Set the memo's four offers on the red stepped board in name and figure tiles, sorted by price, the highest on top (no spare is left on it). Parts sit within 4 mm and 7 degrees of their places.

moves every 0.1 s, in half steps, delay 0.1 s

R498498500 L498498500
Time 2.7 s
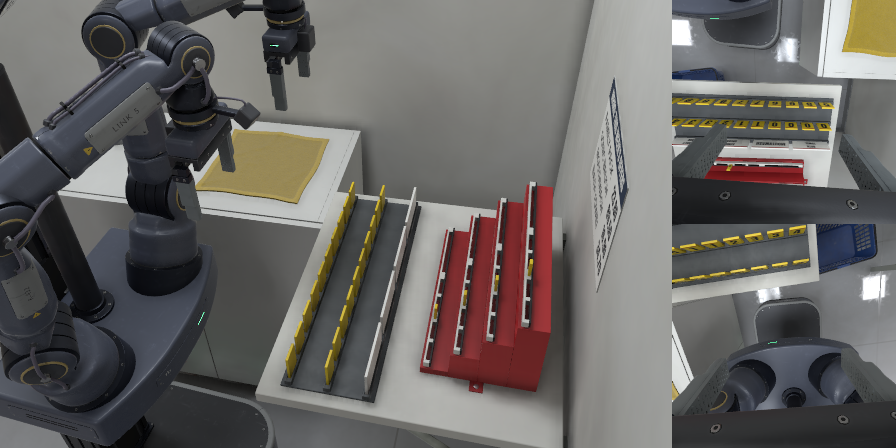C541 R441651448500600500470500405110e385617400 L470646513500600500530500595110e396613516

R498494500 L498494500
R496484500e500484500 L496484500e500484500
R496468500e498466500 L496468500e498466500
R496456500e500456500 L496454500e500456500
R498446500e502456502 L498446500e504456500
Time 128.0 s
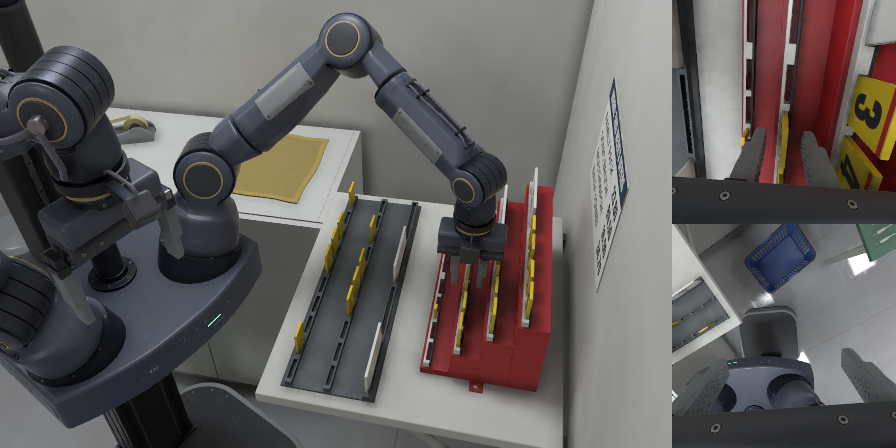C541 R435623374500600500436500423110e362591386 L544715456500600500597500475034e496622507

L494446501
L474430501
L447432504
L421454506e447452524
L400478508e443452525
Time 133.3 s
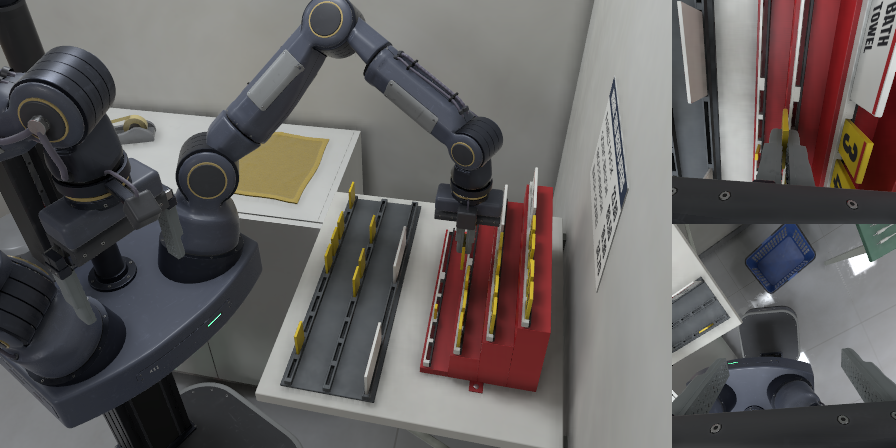C541 R435623374500600500436500423110e362591386 L545706468499600500597501475004e490617514

L498514500
hold
hold
hold
L498502500
L500508500
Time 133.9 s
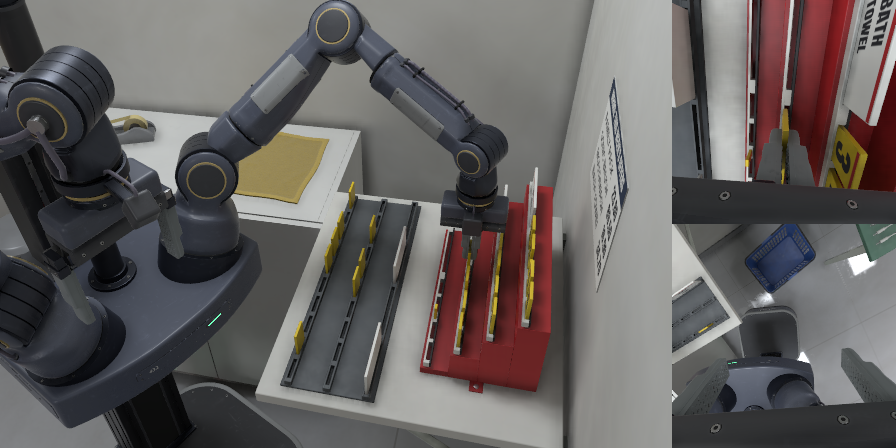C541 R435623374500600500436500423110e362591386 L547709468500600500597500475004e492619514

L500514500
L498516500
L498518500
L498516500
L498510500
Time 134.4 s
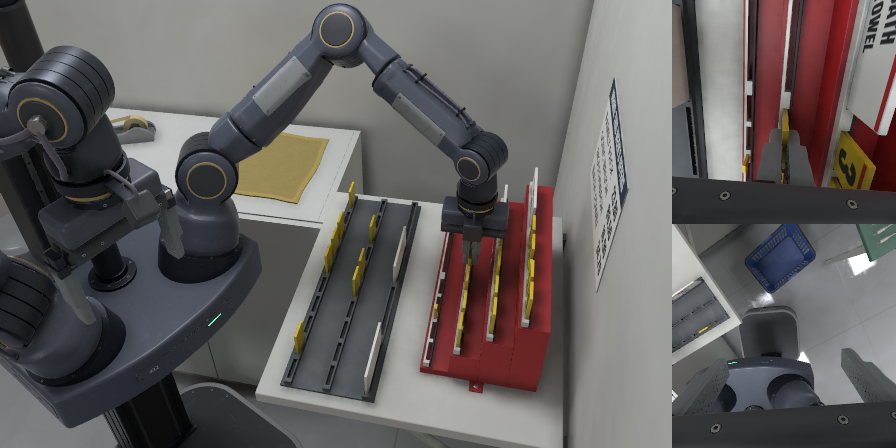C541 R435623374500600500436500423110e362591386 L547713468500600500597500475004e493620513

L496502500
hold
hold
L498498502500500500530
hold
hold
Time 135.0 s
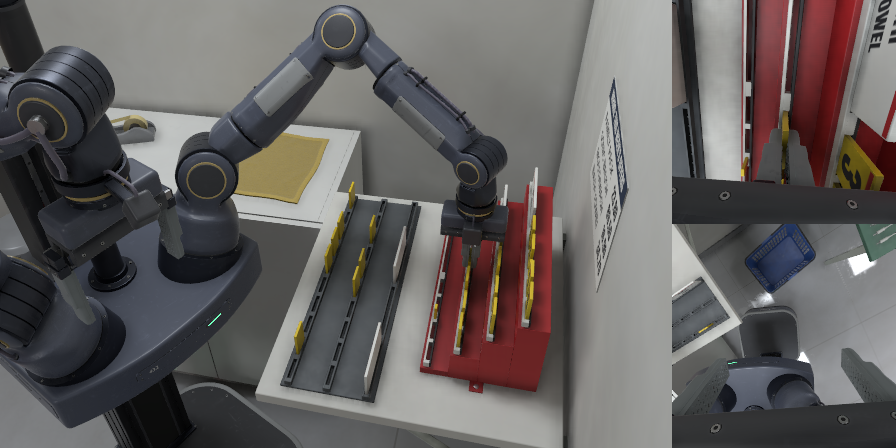C541 R435623374500600500436500423110e362591386 L547715468500600500597500475004e494621513

hold
hold
hold
L498494500
L498472500
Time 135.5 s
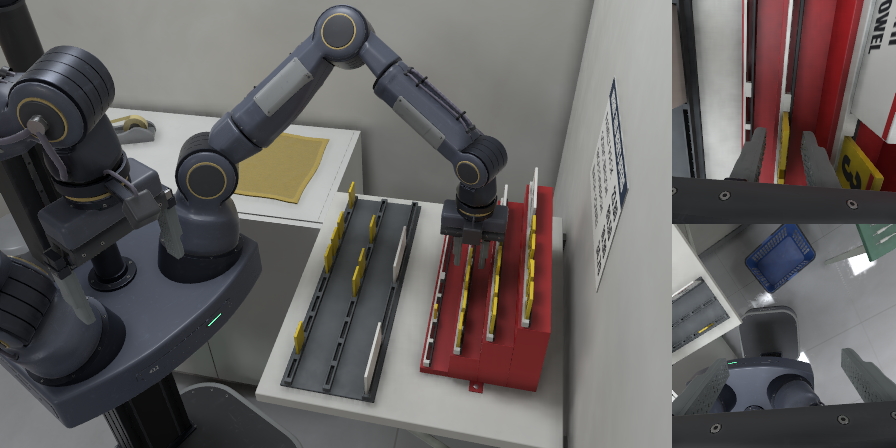C541 R435623374500600500436500423110e362591386 L547715468500600500597500475034e494621513

L495448495
L476440481
L454446466
L436464450e477472491
L429482441e485480488
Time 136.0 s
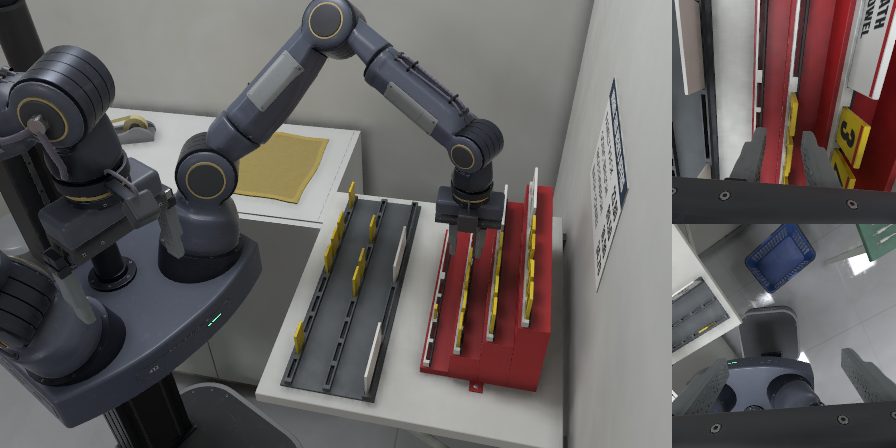C541 R435623374500600500436500423110e362591386 L543704464500600500597500475034e489614512

L425498436
L425506436
L425514438
L427518439
L425524436
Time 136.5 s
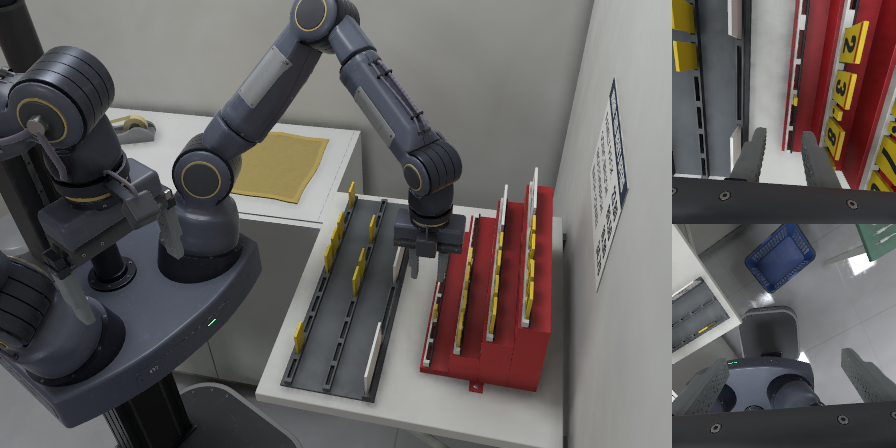C541 R435623374500600500436500423110e362590386 L523703447501600500597500475034e486610507

L429528439
L429532441
L432538445e521518456
L445540457
L461538471
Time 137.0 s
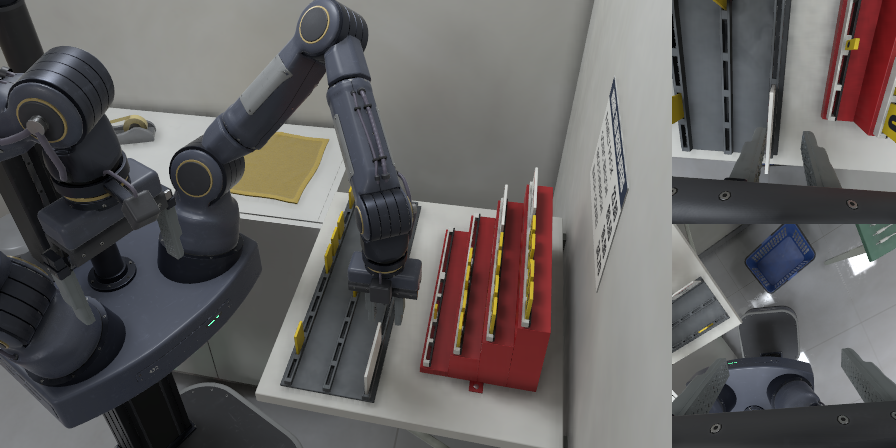C541 R435623374500600500436500423110e362591386 L504712431500600500597500475034e489612496

L479532487
L494528497
hold
L498504500
hold
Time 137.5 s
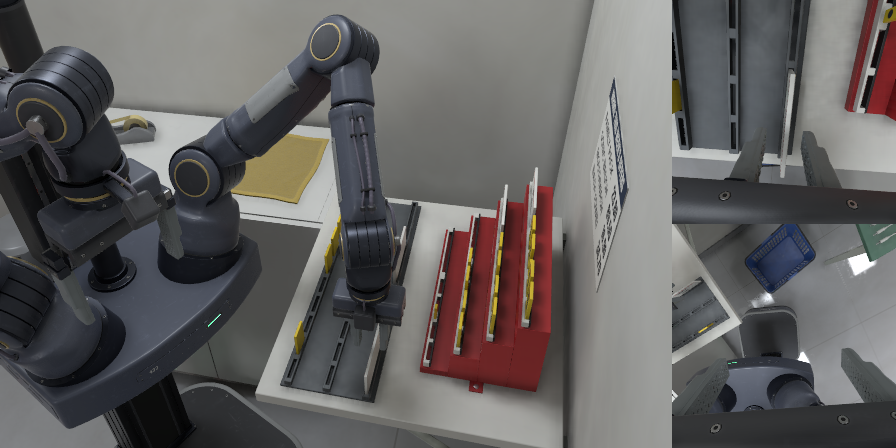C541 R435623374500600500436500423110e362591386 L500720427500600500597500475034e493615490

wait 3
L500498502
L502500502
hold
hold
L498498502
hold
L500508502
L502528500
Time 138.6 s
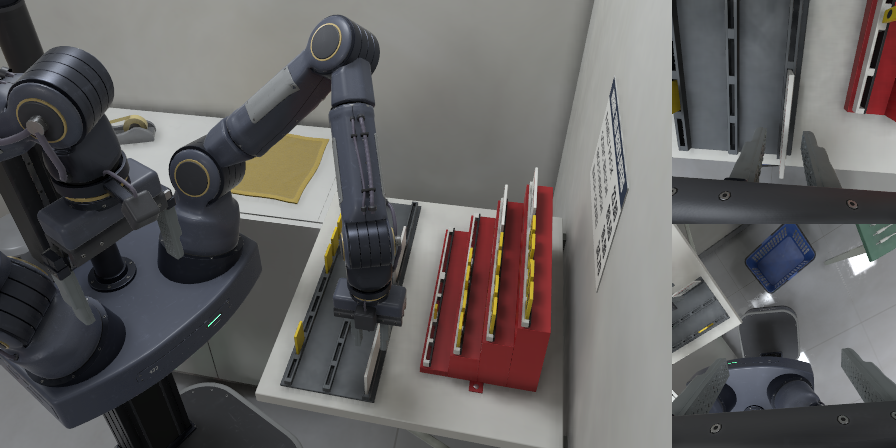C541 R435623374500600500436500423110e362591386 L500720427500600500597500475034e493615490

L502540500
L498540500
L498528500
hold
hold
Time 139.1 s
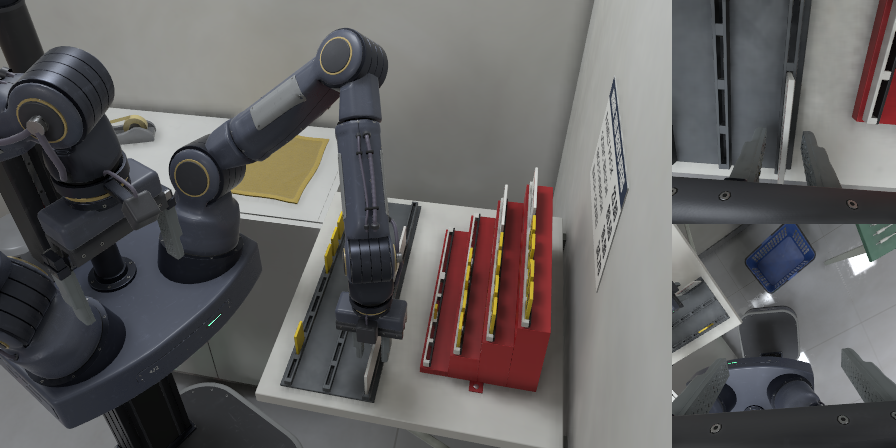C541 R435623374500600500436500423110e362591386 L500729427500600500597500475034e496620487

hold
L498498502500500500466
hold
hold
hold
hold
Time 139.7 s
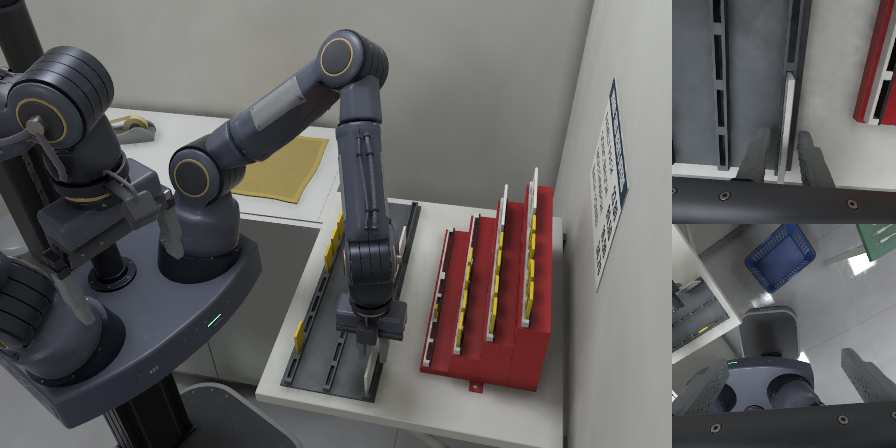C541 R435623374500600500436500423110e362591386 L500729427500600500597500475020e496620487

hold
hold
hold
L498488502
L498468502
L507450511
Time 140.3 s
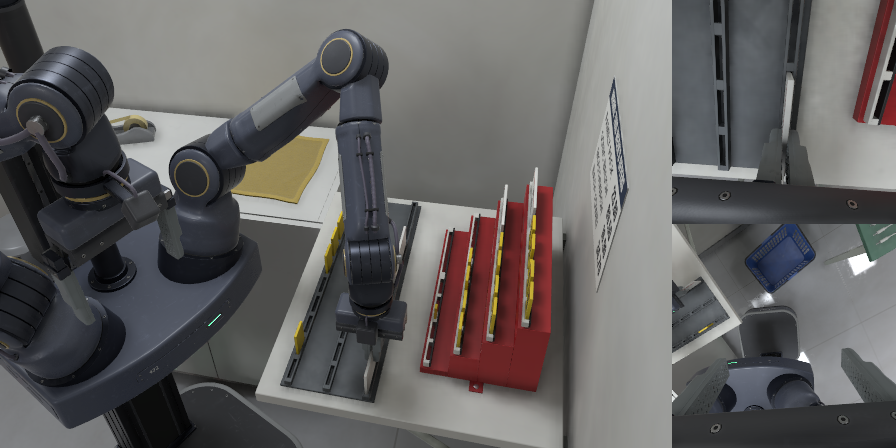C541 R435623374500600500436500423110e362591386 L500728427500600500597500475004e496619487

L521444527
L535446547
L545448562e476476566
L548450570
L551450575500500500500
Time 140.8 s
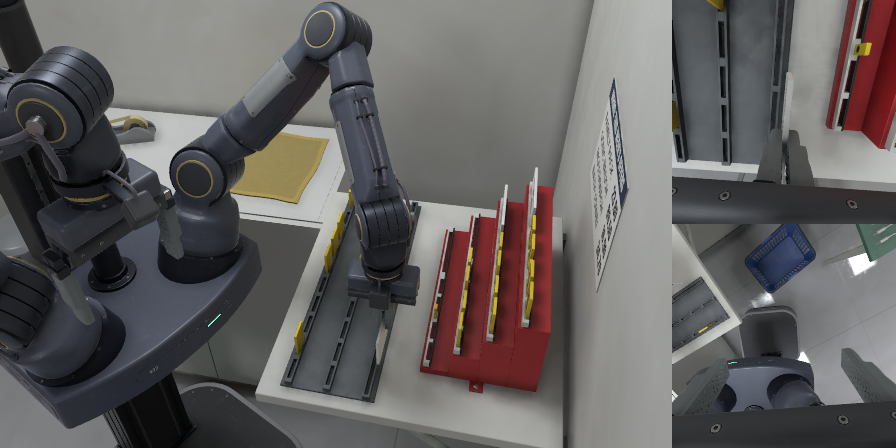C541 R435623374500600500436500423110e362590386 L507715436500600500597500475004e490612499

L549452577
L549452577
L549454575
L551456575
L551458577
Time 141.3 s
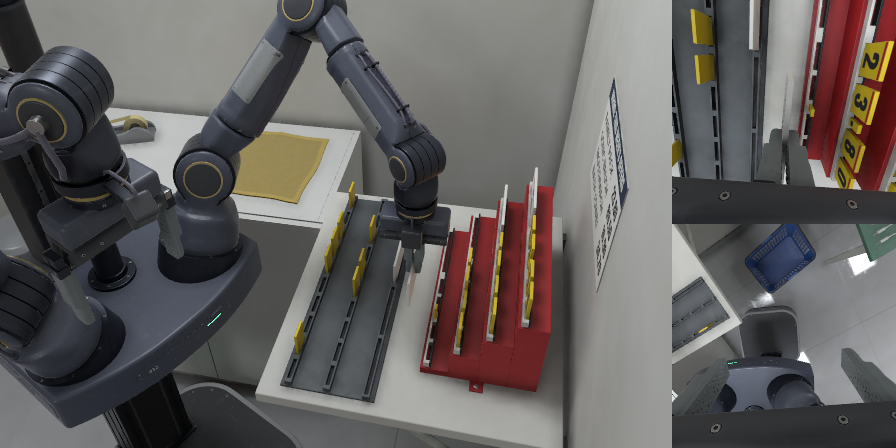C541 R435623374500600500436500423110e362590386 L521702456500600499597500475004e480606512

L553460577
L555464577
L559466580e499510522
L561476578
L563492576
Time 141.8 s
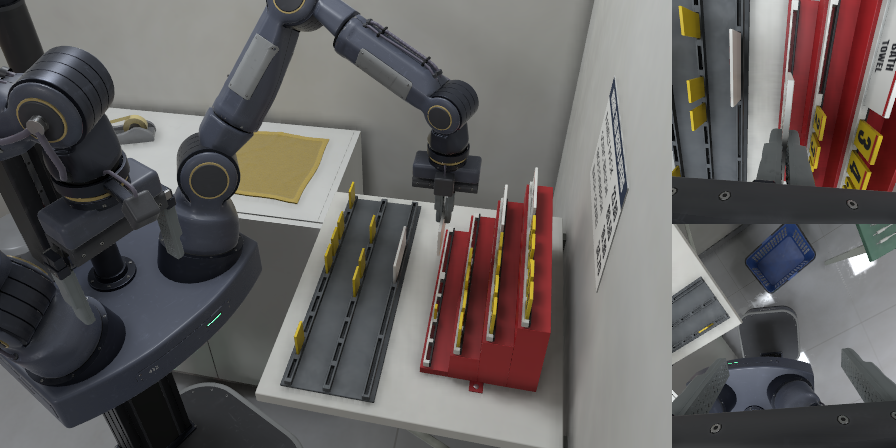C541 R435623374500600500436500423110e362590386 L537692477500600500597500475004e476605518

L561518562
L557550547
L539568527
L519566510
L506554503
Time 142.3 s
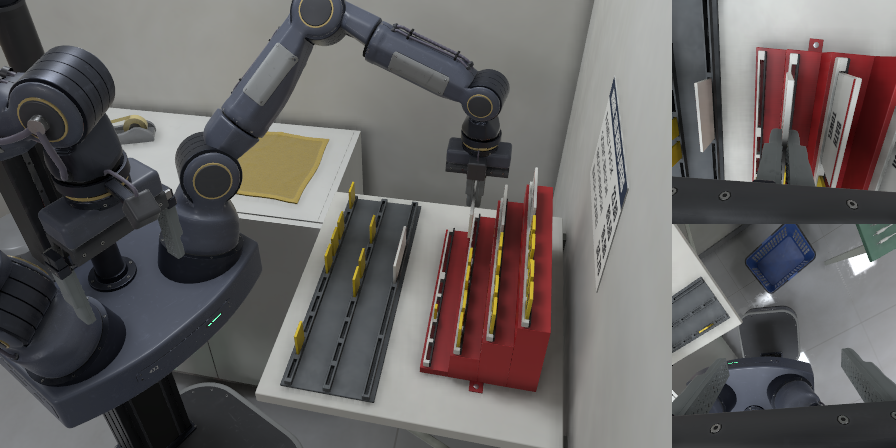C541 R435623374500600500436500423110e362591386 L552700492499600500597500475004e485615522

L498538500
L496522500
hold
L498500498
hold
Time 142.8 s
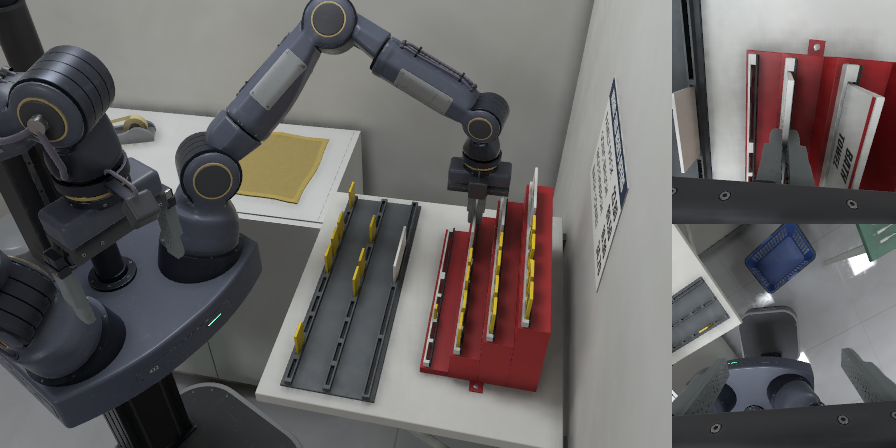C541 R435623374500600500436500423110e362591386 L553710492500600500597500475004e488618522

hold
hold
hold
L496496500
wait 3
L498502500
L500506500
L500512500
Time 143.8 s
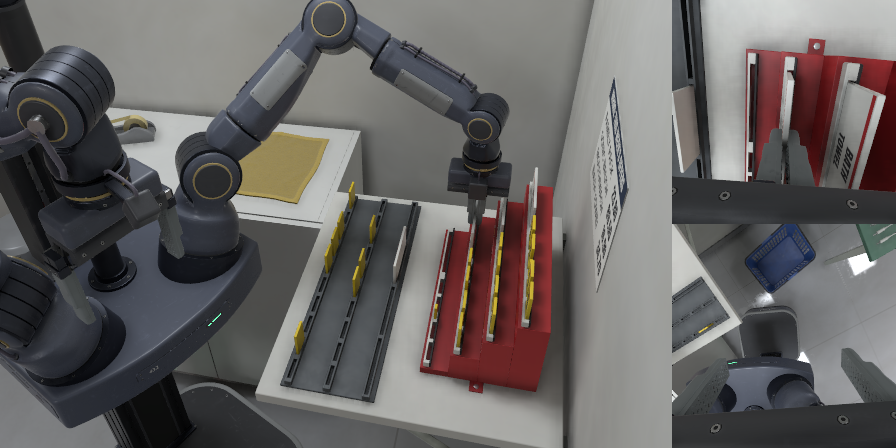C541 R435623374500600500436500423110e362591386 L553710492500600500597500475004e488618522

L498514500
L496516500
L496516501
L496510501
hold
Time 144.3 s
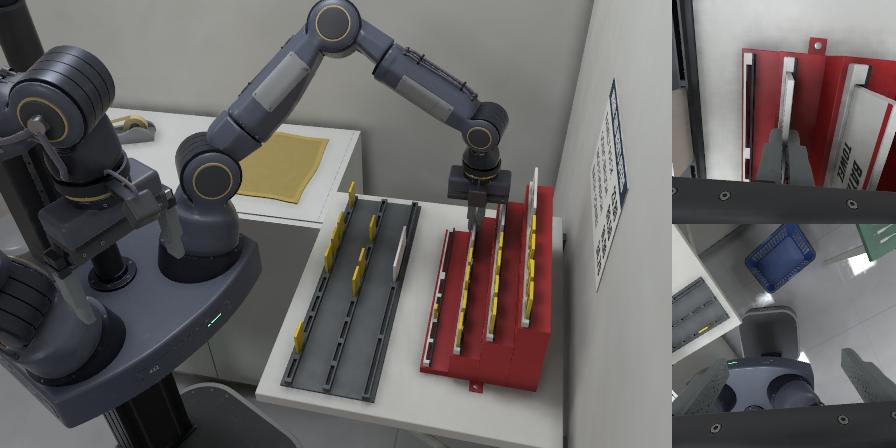C541 R435623374500600500436500423110e362591386 L553714492500600500597500475004e490620522

L496498500
hold
L496498500500500500530
hold
hold
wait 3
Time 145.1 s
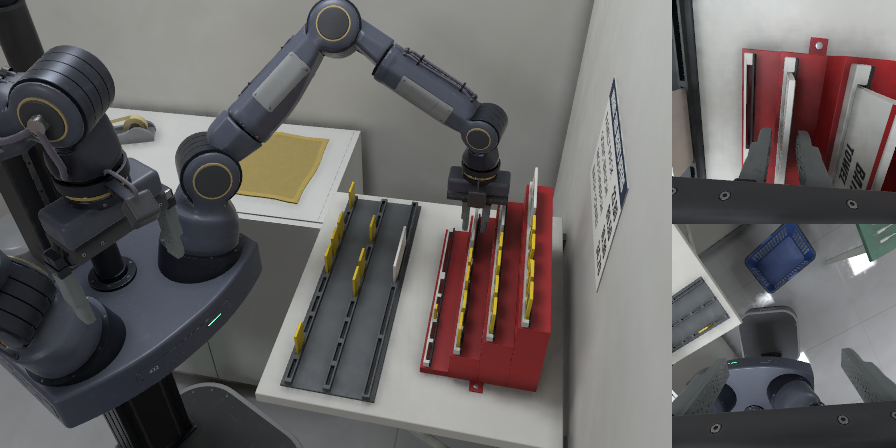C541 R435623374500600500436500423110e362591386 L553715492500600500597500475031e490620522

L498494500
L498470500e493496505
L494444501e483482504
L475432509
L451434518
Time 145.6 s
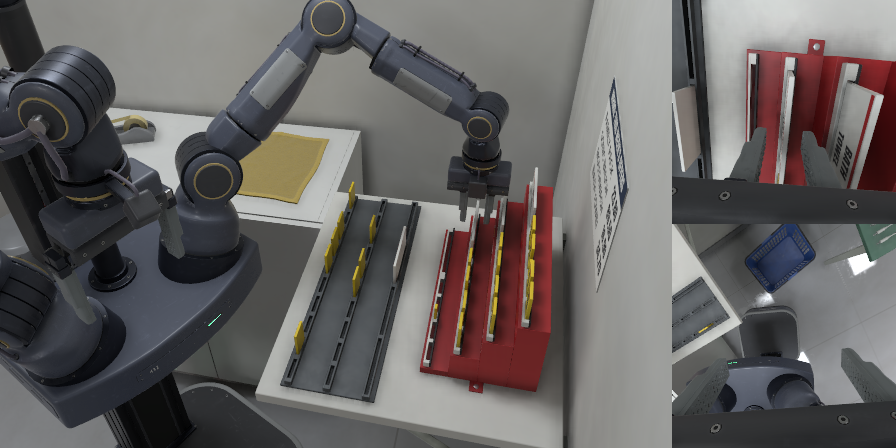C541 R435623374500600500436500423110e362591386 L552707492500600500597500475034e488619523

L424454527
L407476533
L401500536
L403518536
L403530536
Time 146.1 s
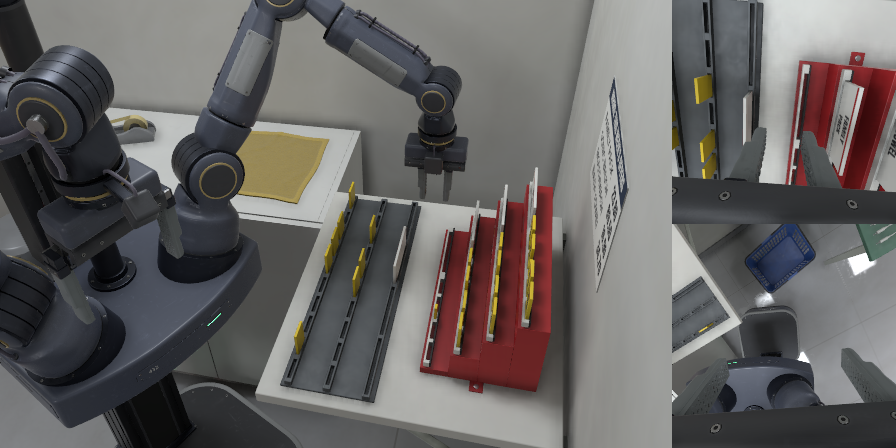C541 R435623374500600500436500423110e362591386 L531700500501600500597499475034e469603524

L405538535
L409544533
L414548532
L430548526
L453544518
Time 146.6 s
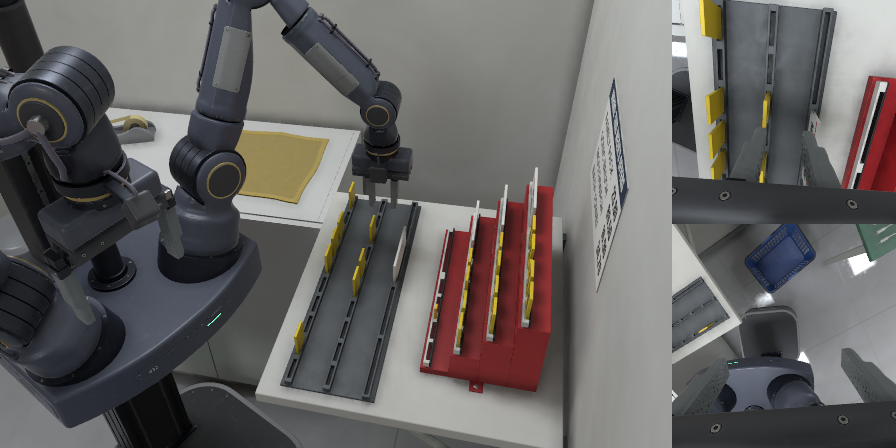C541 R435623374500600500436500423110e362591386 L507712509501600500597499475034e456596521

L477538509
L492528503
L498514500
hold
hold
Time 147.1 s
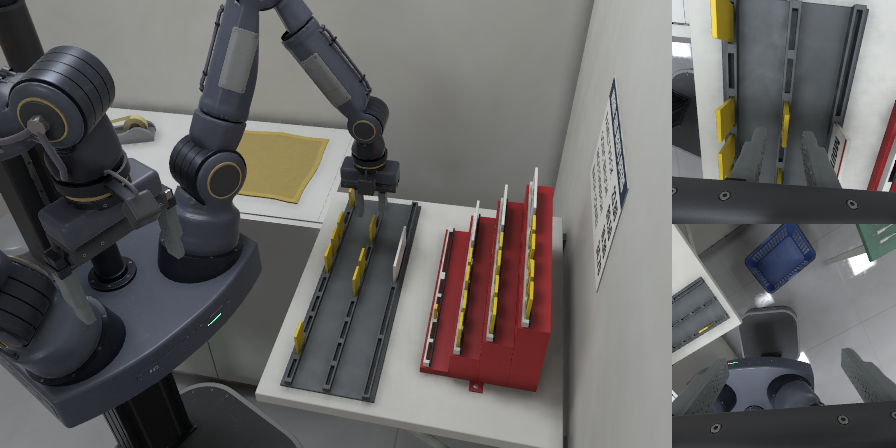C541 R435623374500600500436500423110e362591386 L503720511500600500597500475034e459598523

hold
L498518500
L500538500
L500544498e537530527
L498536500
L496520501
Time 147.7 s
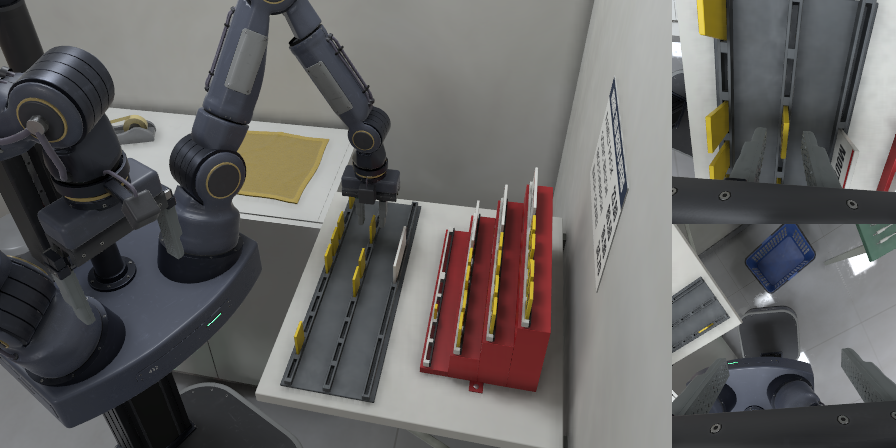C541 R435623374500600500436500423110e362590386 L504726511500600500597500475034e464602526

hold
L498498500
hold
L498498500500500500466
hold
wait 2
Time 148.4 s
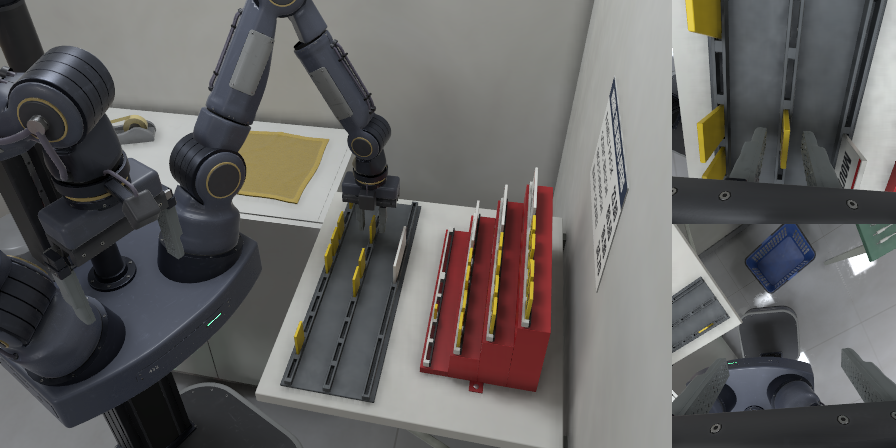C541 R435623374500600500436500423110e362590386 L503729511500600500597500475034e466604528

hold
hold
hold
hold
L498494500
L498478500
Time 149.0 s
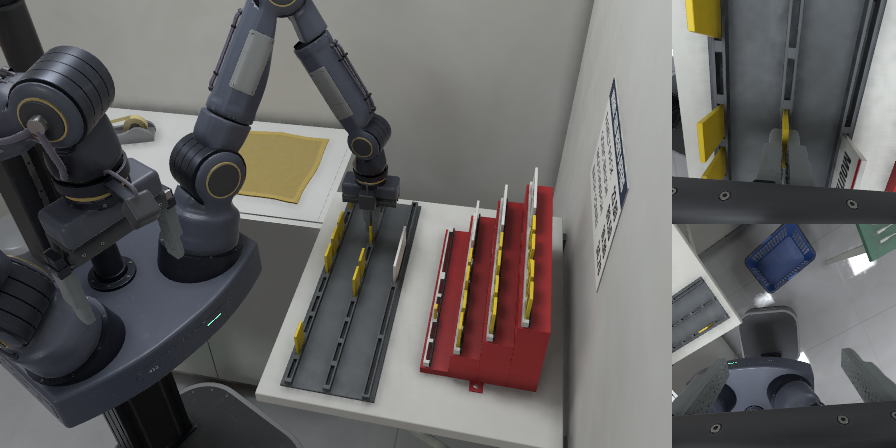C541 R435623374500600500436500423110e362590386 L503729511500600500597500475004e466603528

L498458498
L504444480
L512438455
L519446428
L523456408
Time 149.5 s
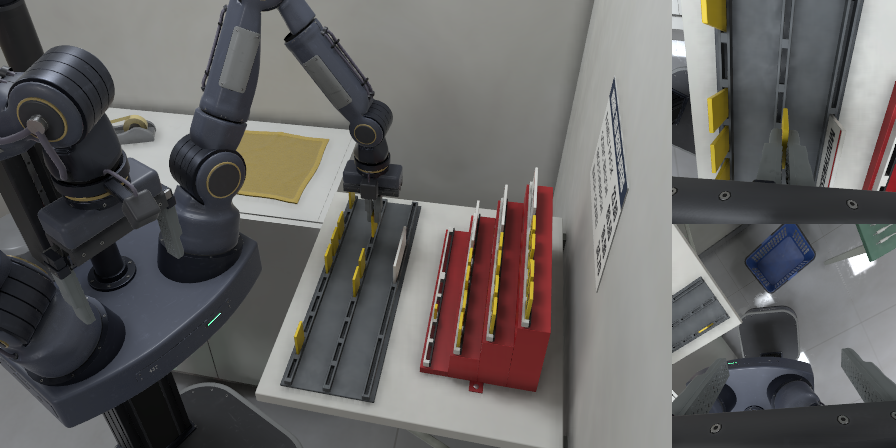C541 R435623374500600500436500423110e362590386 L505718506500600500597500475004e459598523

L527468396
L527476395
L527484396
L525488394
L525494392e571538478
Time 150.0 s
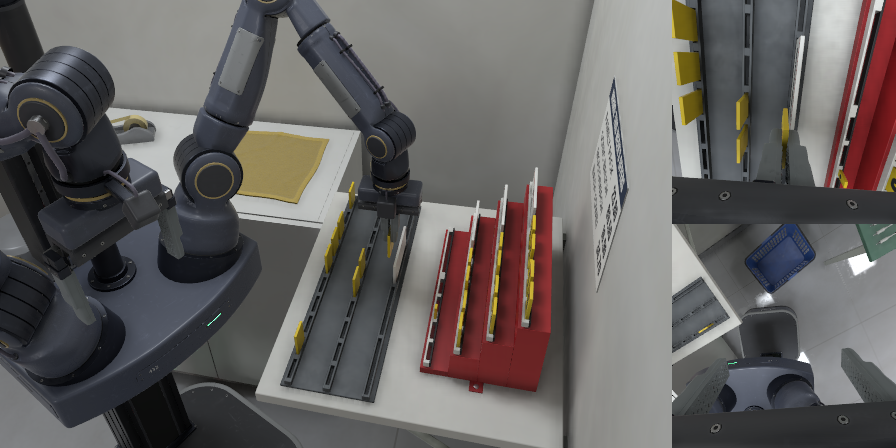C541 R435623374500600500436500423110e362590386 L511711483500600500597500475004e468601519

L525500392
L525506394
L525510394
L527516396
L527522398
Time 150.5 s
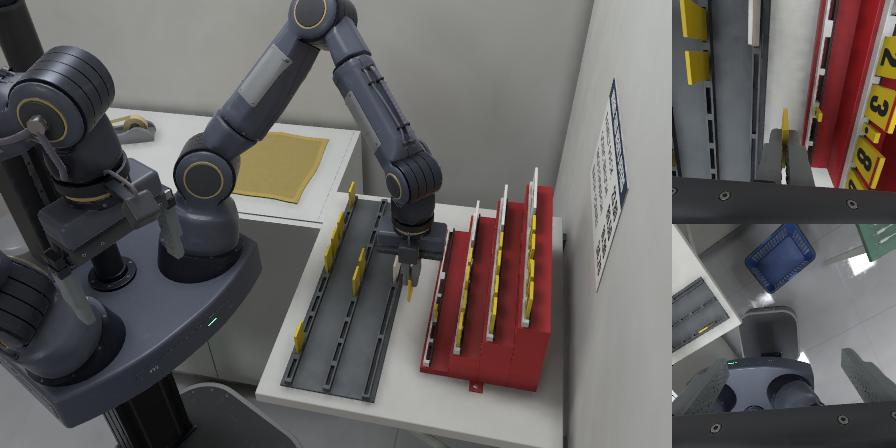C541 R435623374500600500436500423110e362590386 L519711451500600500597500475004e487611509

L522530418
L515534443
L507532473
L501526492
L498514502
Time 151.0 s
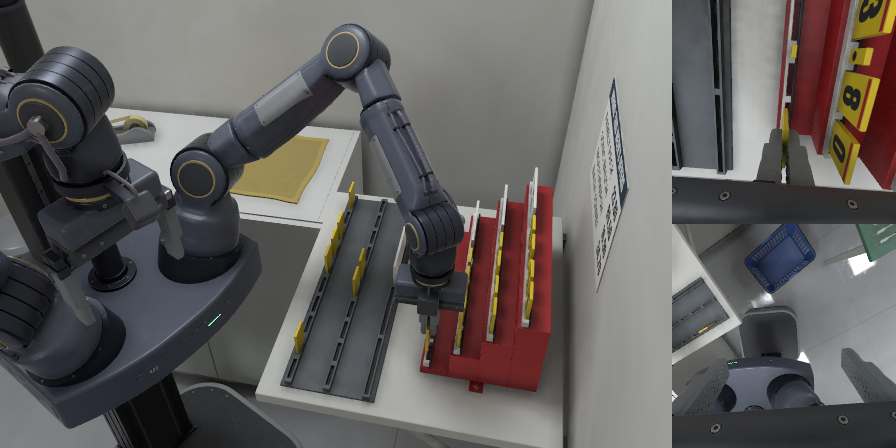C541 R435623374500600500436500423110e362590386 L525719432500600500597500475004e498622495

hold
hold
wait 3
L500500502
hold
hold
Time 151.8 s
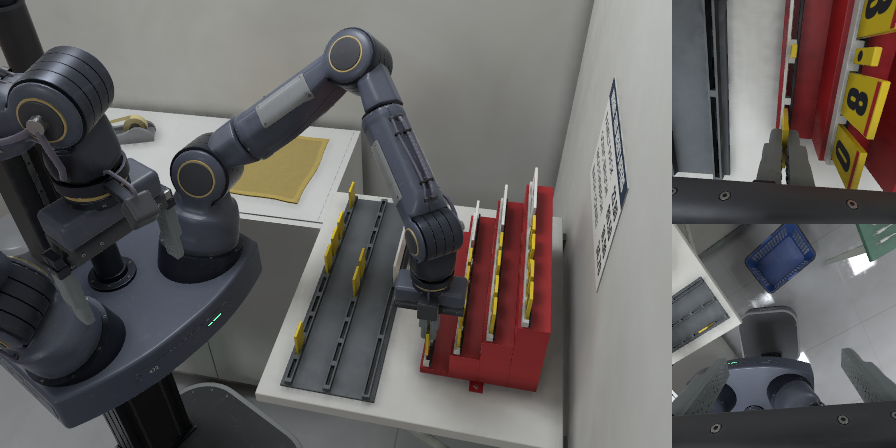C541 R435623374500600500436500423110e362590386 L525721432500600500597500475004e499623495

hold
L500502500
L500508500500498500500
L500514500e510514499
L498516500
L498516502
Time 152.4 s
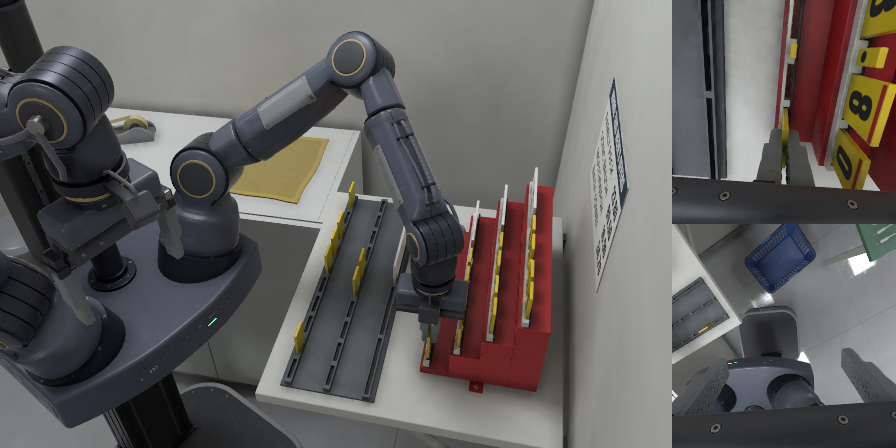C541 R435623374500600500436500423110e362590386 L525724432500600500597500476004e500624494

L498516502
L498510502
hold
hold
L498498502500500500530
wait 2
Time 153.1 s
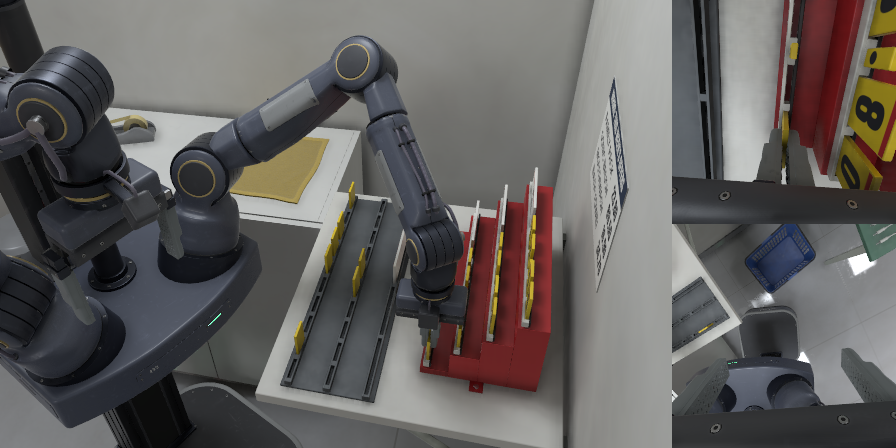C541 R435623374500600500436500423110e362590386 L525727432500600500597500476004e501626494

hold
hold
hold
L498494500
L498472500
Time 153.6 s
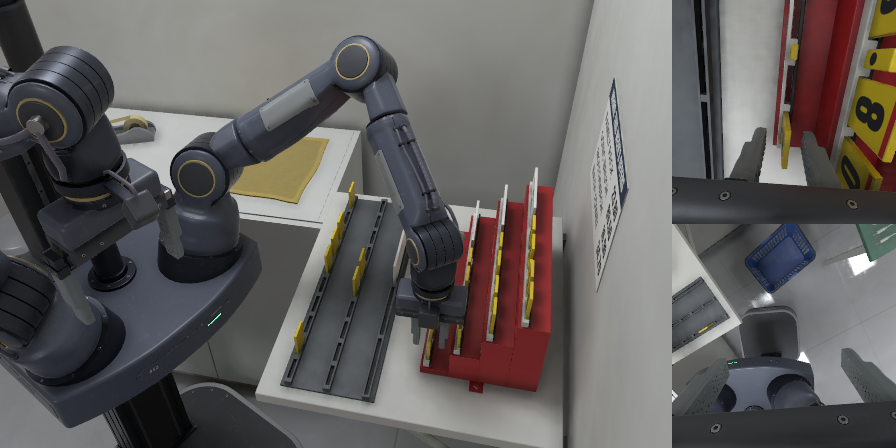C541 R435623374500600500436500423110e362590386 L525727432500600500597500476034e501626494

L494446501
L473430503
L447430508
L420440510
L402458512
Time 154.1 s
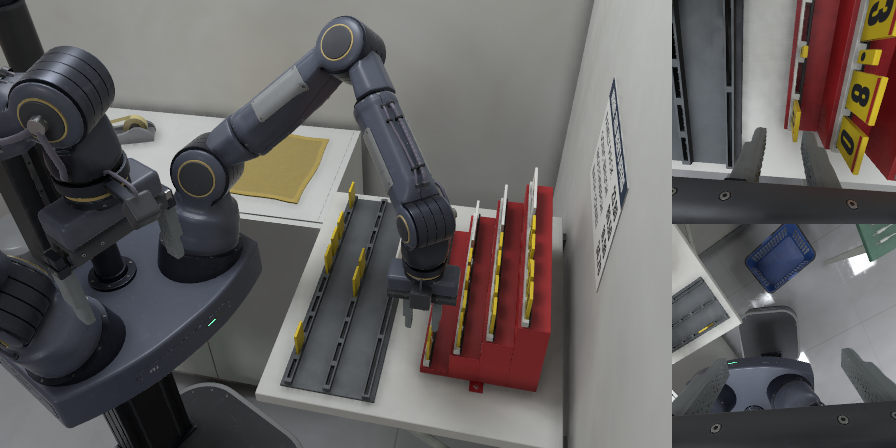C541 R435623374500600500436500423110e362590386 L520713433500600500597500476034e494617497

L390474513e457460519
L387488514
L387502516
L387510514
L390520513
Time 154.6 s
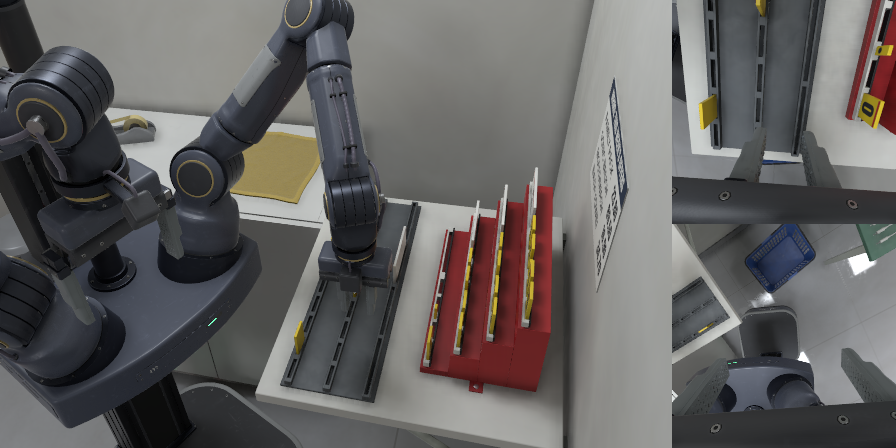C541 R435623374500600500436500423110e362590386 L492708436501600500597499476034e482606501

L394530513
L418538510
L442540509
L469536506
L490528503
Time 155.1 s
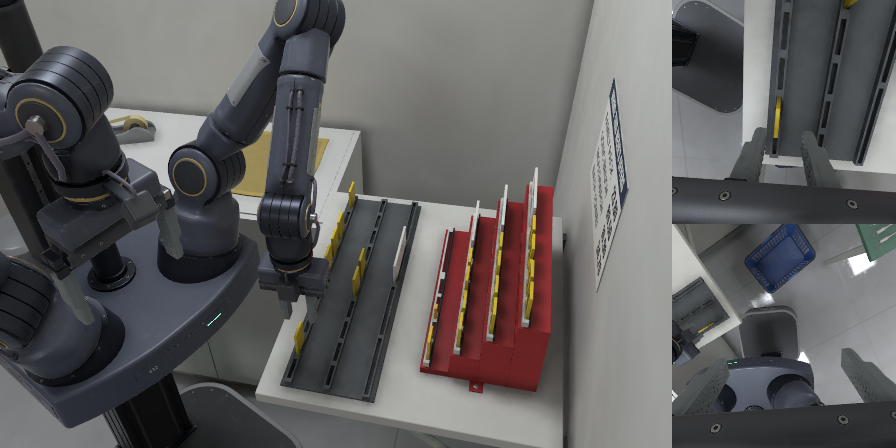C541 R435623374500600500436500423110e362590386 L468716439501600500597499476034e481604495

L498516500
hold
hold
hold
L500516502
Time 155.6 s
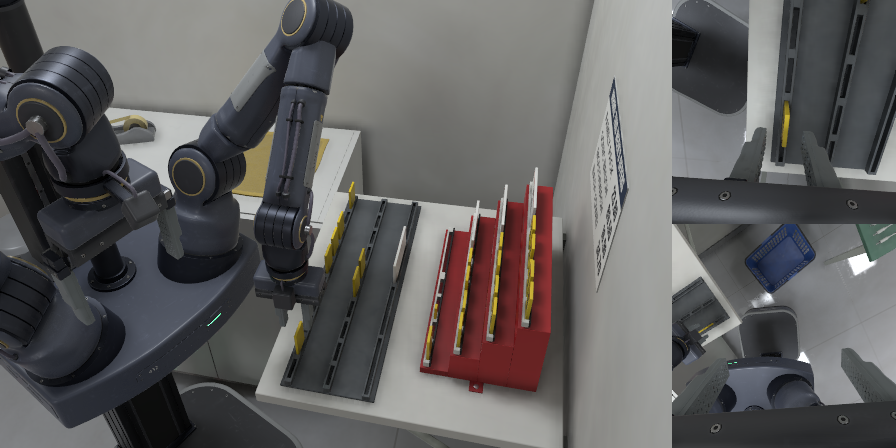C541 R435623374500600500436500423110e362590386 L467720440500600500597500476034e483605492

L500536502
L500542502500502500500
L498536502e525526477
L498520502
hold
